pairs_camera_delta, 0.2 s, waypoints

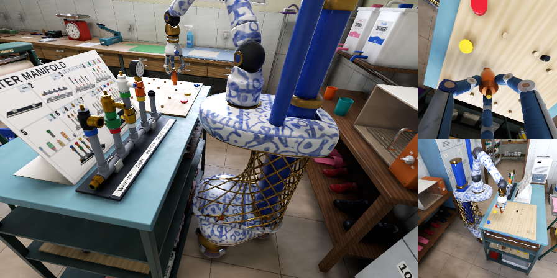R -186 -360 1034, -6 81 58, -98 -16 13, 30, tips 0 -20 146, 20 12 146, -21 13 146. Base. Camera 1235, 6 -81 -58

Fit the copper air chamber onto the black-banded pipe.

position x=-2 y=+0 z=-53 rotation rx=-0.1 ry=+0.2 rz=+0.0 grip=-15 thumb thumb_x=+0 thumb_y=+18 thumb_z=-9 index index_x=-22 index_y=-13 index_z=-13 middle middle_x=+22 middle_y=-13 middle_z=-12 | base forward=+0 left=+0 turn_left=+0.0
